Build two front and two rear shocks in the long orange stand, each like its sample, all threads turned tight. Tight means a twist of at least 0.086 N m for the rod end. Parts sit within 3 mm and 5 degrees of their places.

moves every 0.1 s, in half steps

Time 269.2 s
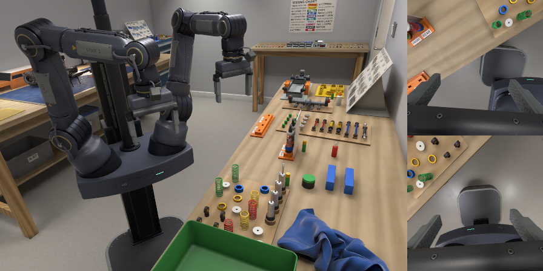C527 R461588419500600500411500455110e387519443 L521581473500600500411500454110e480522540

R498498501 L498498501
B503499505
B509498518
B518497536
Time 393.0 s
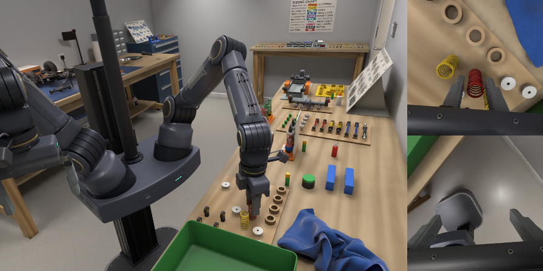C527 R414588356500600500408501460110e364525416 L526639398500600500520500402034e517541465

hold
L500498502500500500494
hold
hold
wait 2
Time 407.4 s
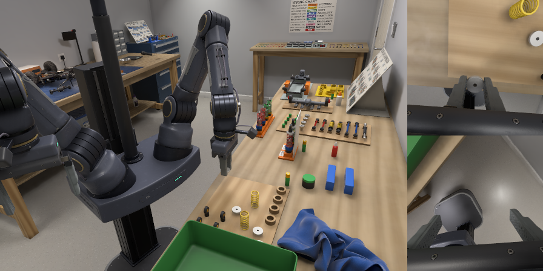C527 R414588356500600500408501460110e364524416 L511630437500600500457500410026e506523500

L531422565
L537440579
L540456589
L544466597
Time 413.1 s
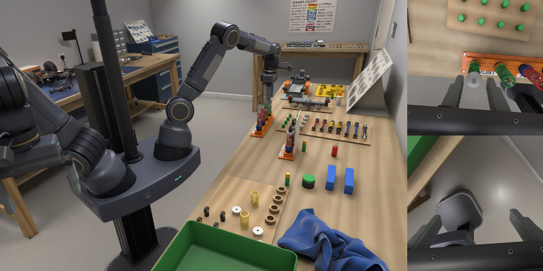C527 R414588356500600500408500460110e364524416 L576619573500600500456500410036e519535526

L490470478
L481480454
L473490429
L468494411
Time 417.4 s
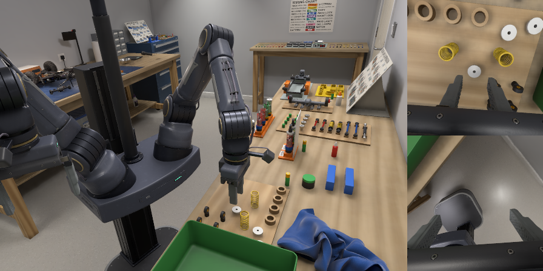C527 R414588356500600500408501460110e364524416 L516632403500600500456500410039e508532470

hold
L500500504
hold
L500502502
L500512502
L498526504
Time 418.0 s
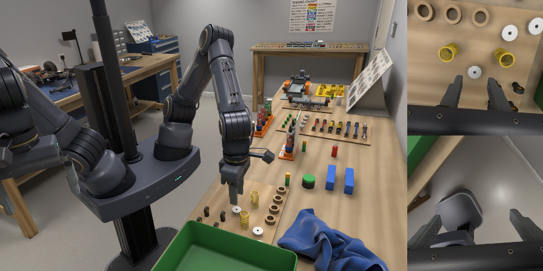C527 R414588356500600500408501460110e364524416 L516633403500600500456500410039e508533469

L498542504
L500550504
L500544502
L498532502
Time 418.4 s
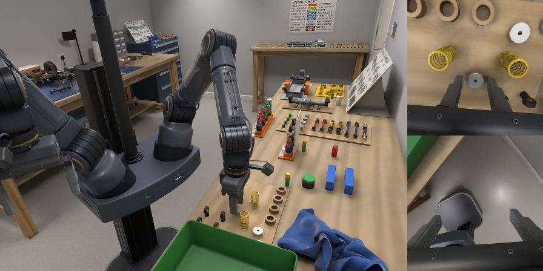C527 R414588356500600500408501460110e364524416 L516643404500600500456500410039e510536465

L500516502
L500508504
hold
hold
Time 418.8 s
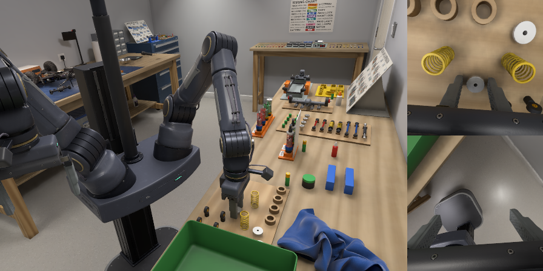C527 R414588356500600500408501460110e364524416 L515646404500600500456500410039e510537464

L500498502500500500494
hold
hold
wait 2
L500500502500500500494
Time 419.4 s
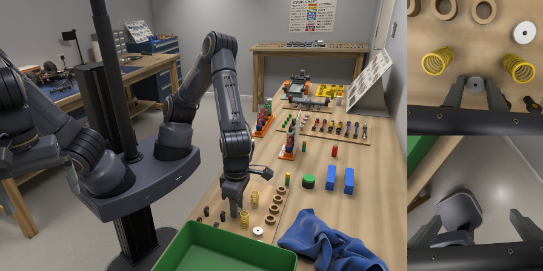C527 R414588356500600500408501460110e364524416 L515646404500600500456500410028e510537464

hold
L500498502500500500494
hold
L500498502500500500494
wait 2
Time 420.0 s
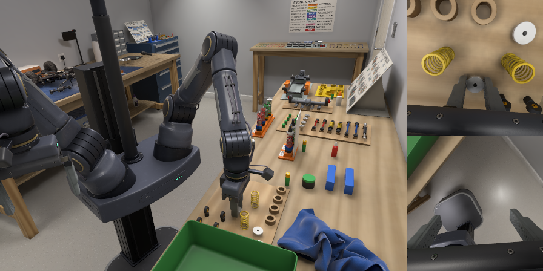C527 R414588356500600500408501460110e364524416 L516646404500600500456500410027e510537464

L498482502
L500460504
L502432510
L506414518
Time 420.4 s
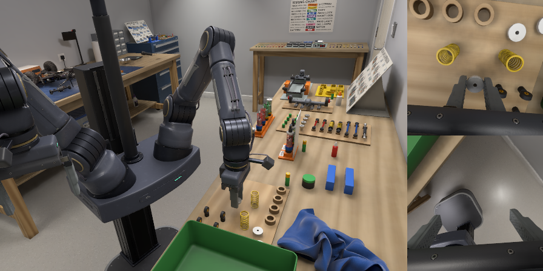C527 R414588356500600500408501460110e364524416 L516635405500600500456500410027e509534468

L511406538e495466570
L519414558
L527430577
L530446589
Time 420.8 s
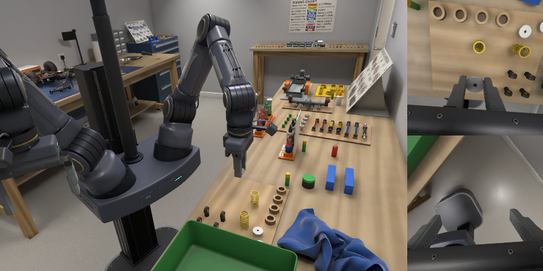C527 R414588356500600501408501460110e364524416 L521618418500600500456500410027e507526485

L532460599
L532472601
L534482605
L534490601
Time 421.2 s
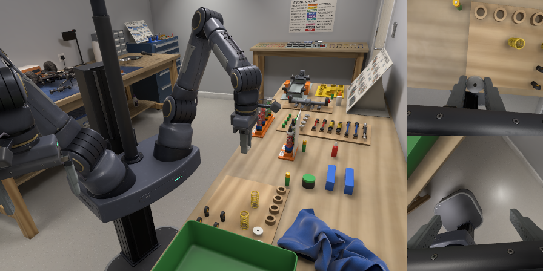C527 R414588356500600500408501460110e364524416 L528612440500600500456500410027e502522505

L534496603
L534498605
L534498607
L534498603
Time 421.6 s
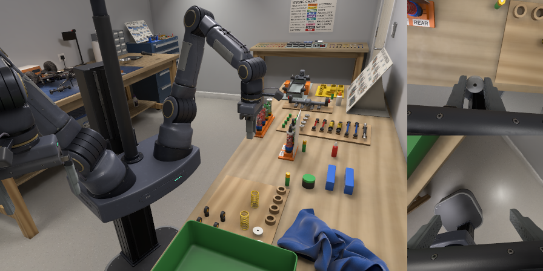C527 R414588356500600500408501460110e364524416 L536612463500600500456500410027e495520519

L536500605
L534500605
L534498605
L534498603
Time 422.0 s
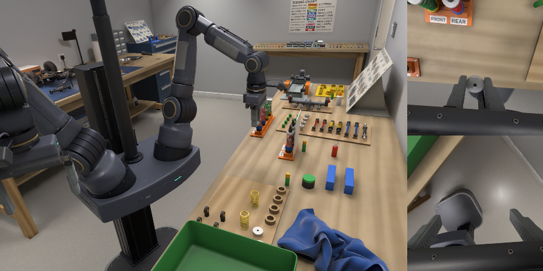C527 R414588356500600500408501460110e364524416 L544612486500600500456500410027e487520527

L534500603
L534500603
L534498603
L534498601
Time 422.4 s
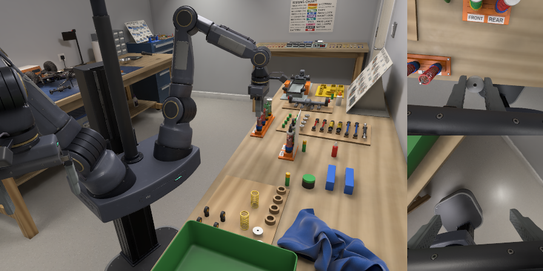C527 R414588356500600500408501460110e364524416 L551612508500600500456500410027e483520528

L536500603
L536500605500500500500
L534500601
L534500603
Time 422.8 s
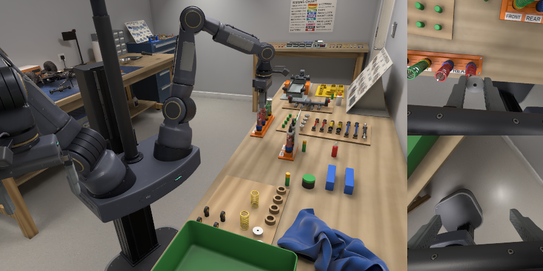C527 R414588356500600500408501460110e364524416 L559612531500600499456499410027e488520525

L534498605
L534498603
L532500597
L528500585
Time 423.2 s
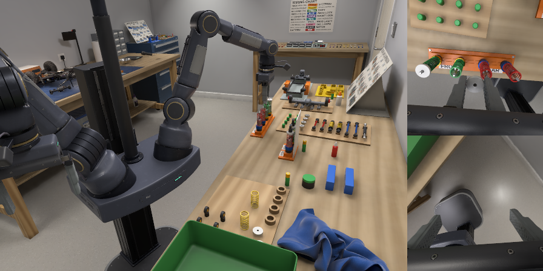C527 R414588356500600500408501460110e364524416 L567612553500600500456499410027e500523522

L521498562
L511498538
L504500516
hold
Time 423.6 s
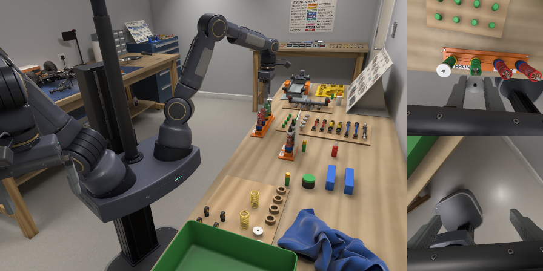C527 R414588356500600500408500460110e364524416 L569612560500600500456500410027e507526522

L498498500
hold
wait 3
L496500498
hold
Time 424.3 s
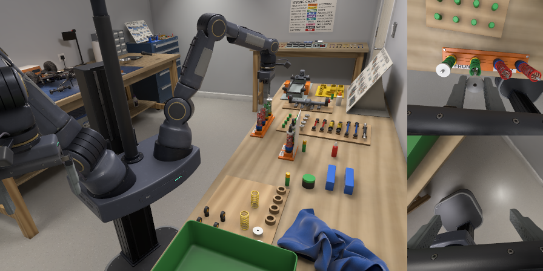C527 R414588356500600500408500460110e364524416 L569612560500600500456500410027e506526522

hold
hold
L500512500
L500524500
L500528500
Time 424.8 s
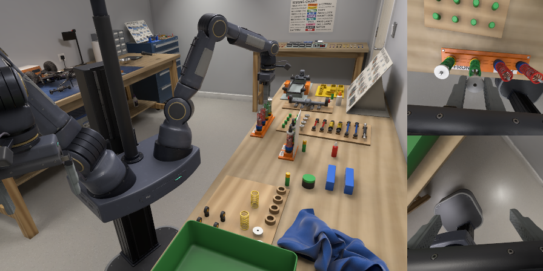C527 R414588356500600500408500460110e364524416 L569615560500600500456500410027e508526522

L498526500
L498528500
L498526500
L498520500
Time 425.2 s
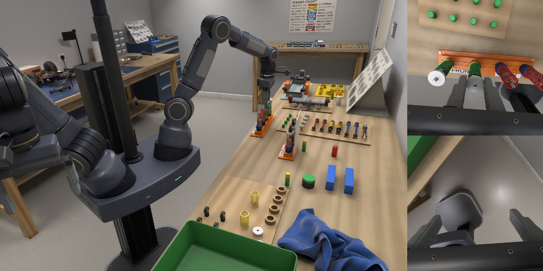C527 R414588356500600500408500460110e364524416 L569621560500600500456500410027e510528522

L498512500
L498506500
hold
hold
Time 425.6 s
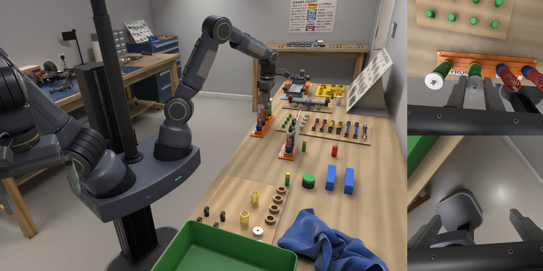C527 R414588356500600500408500460110e364524416 L569623559500600500456500410027e511528522

hold
L498498500500500500510
L498498502500500500509
hold
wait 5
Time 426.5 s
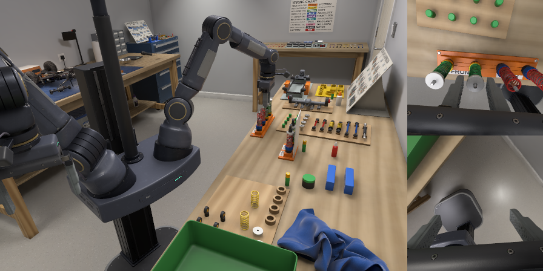C527 R414588356500600500408500460110e364524416 L569623560500600500456500410036e511528522

L498482500
L498464498500500500503
L496462492
L494470480
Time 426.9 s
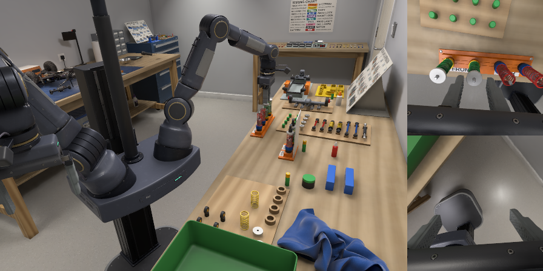C527 R414588356500600500408500460110e364524416 L569618559500600500456500410038e508527522

L489480454
L481490428
L476496408500504500500
L476498400500506500500
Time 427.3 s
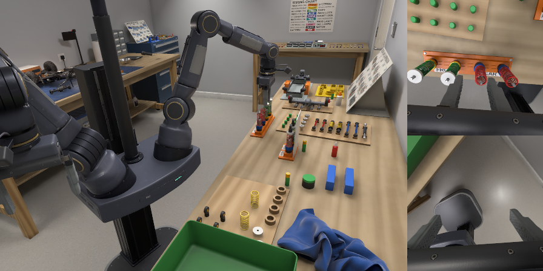C527 R414588356500600500408500460110e364524416 L566615544500600500455500411039e499522522

L474498395500506500500
L474498395500506500500
L474498397498508500500
L476500398498508500500
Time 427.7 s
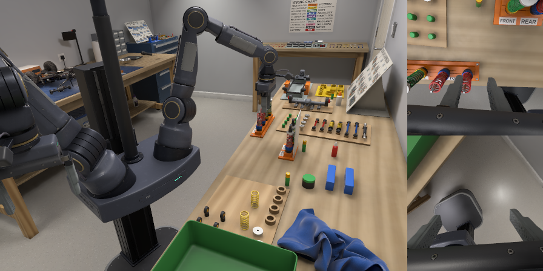C527 R414588356500600500408500460110e364524416 L560615521500600500451500413039e490520524

L476500398500506500500
L474500395500506500500
L474498397498508500500
L474498397498508502500
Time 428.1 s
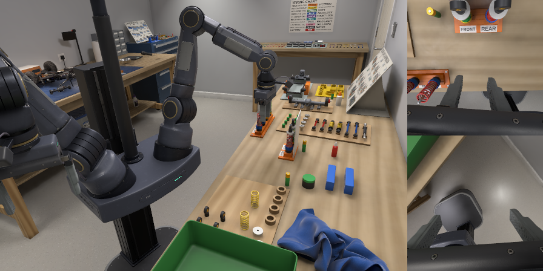C527 R414588356500600500408500460110e364524416 L555615498501600501446501416039e490520524

L476500400500506502500
L474500395500508500500
L474500395498508500500
L474500395498508500500
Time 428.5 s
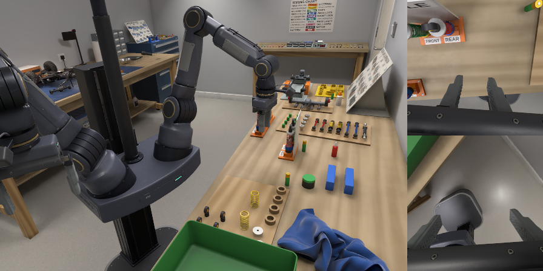C527 R414588356500600500408500460110e364524416 L549615475500600501441501419039e495521519

L476500396498508500500
L476498398498506500500
L474498397500506500500
L474498397500508500500
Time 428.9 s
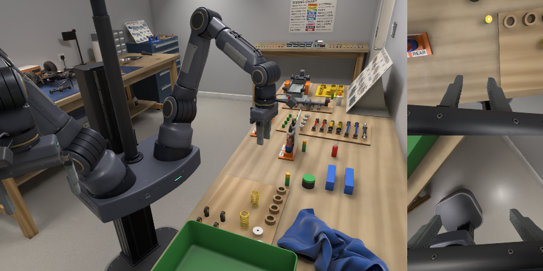C527 R414588356500600500408500460110e364524416 L544615452500600501437501422039e502522508

L476500398498508500500
L476500398498508500500
L476498400498506500500
L474498397498506500500
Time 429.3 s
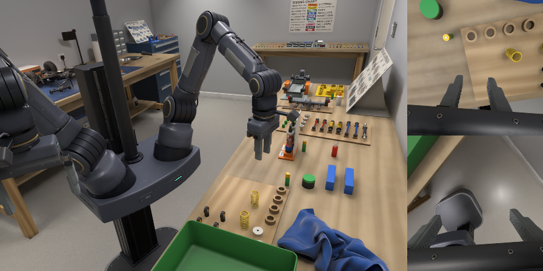C527 R414588356500600500408500460110e364524416 L539615429500600500433500426039e507525493

L474498397500508500500
L474500397500508500500
L474504397498508500500
L476508400498506500500
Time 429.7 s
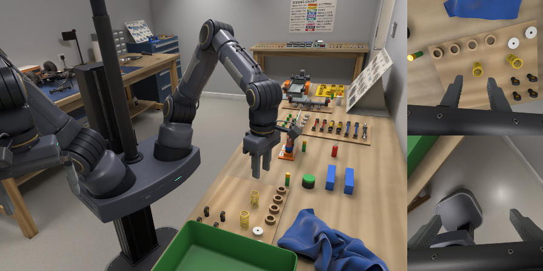C527 R414588356500600500408500460110e364524416 L533615405500600501429500430039e509531475

L476518402498506500500
L478532408498506500500
L483550428498504500500
L489560452
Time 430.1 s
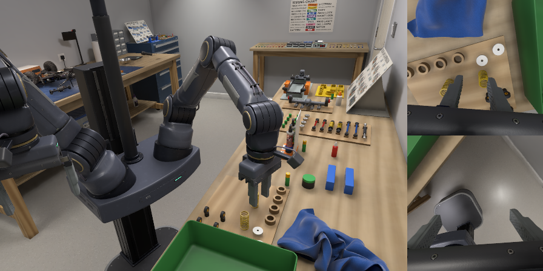C527 R414588355500600500408501460110e364524416 L528623385499600500426500433039e508541458

L494550476500502498500
L500532494
L500516502498500500500
L500506504
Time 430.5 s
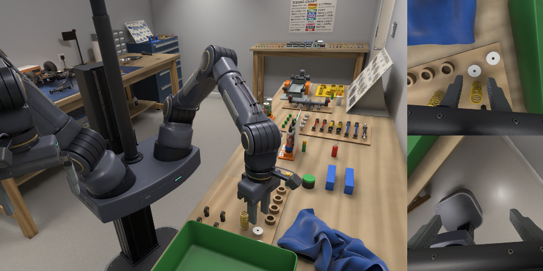C527 R414588356500600500408501460110e364524416 L527631382500600501425500433039e509545453

hold
hold
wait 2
L502498506
hold
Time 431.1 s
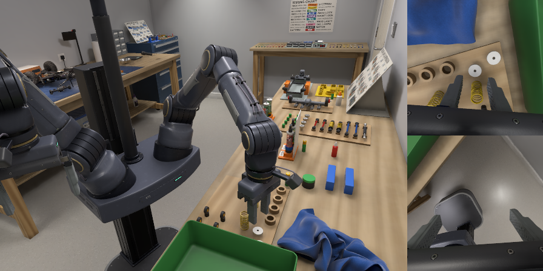C527 R414588356500600500408501460110e364524416 L528631382500600500426500433039e509545453

hold
hold
L498512502
L498528502
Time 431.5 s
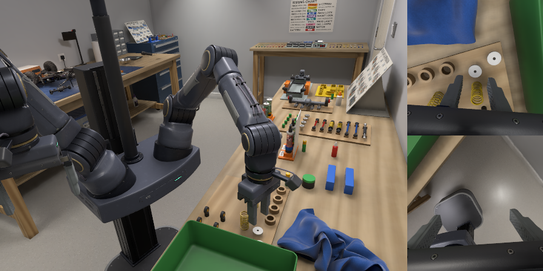C527 R414588356500600500408501460110e364524416 L527633382500600500425500433039e509545453

L500544504
L500552504
L500546502
L500536502
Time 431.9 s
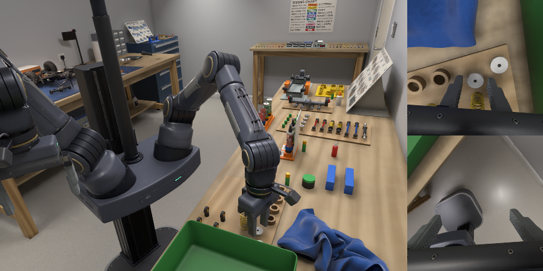C527 R414588356500600500408501460110e364524416 L528643382500600500426500433039e510549450

L500522502
L500510504
hold
L500498502
L500498502500500500494
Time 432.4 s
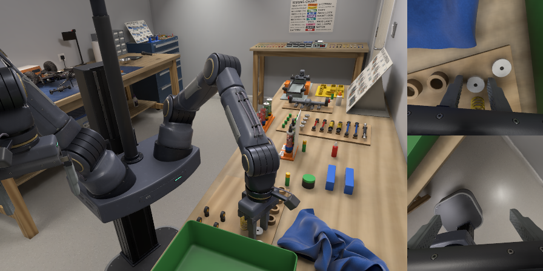C527 R414588356500600500408501460110e364524416 L528646382500600500426500433039e511550449

hold
hold
hold
hold
L500498502500500500494
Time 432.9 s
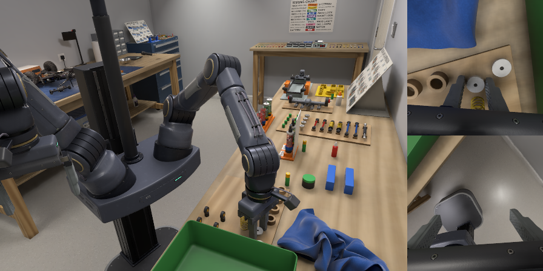C527 R414588356500600500408501460110e364524416 L528646382500600500425500433033e511550449

hold
L498498502498500500494
hold
L500498502500500500494
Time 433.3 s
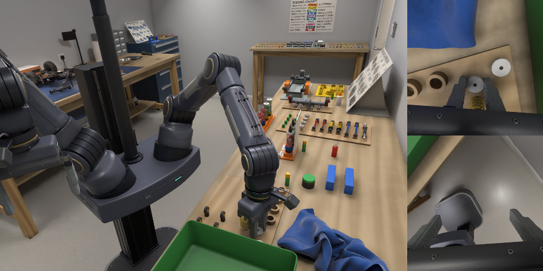C527 R414588356500600500408501460110e364524416 L527646382500600500425500433027e511550449

hold
hold
hold
L500480502
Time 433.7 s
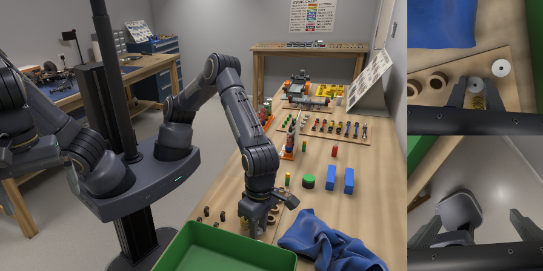C527 R414588356500600500408501460110e364524416 L527646382500600500426500433027e511550449

L500460502
L500434504
L500416508
L502406520
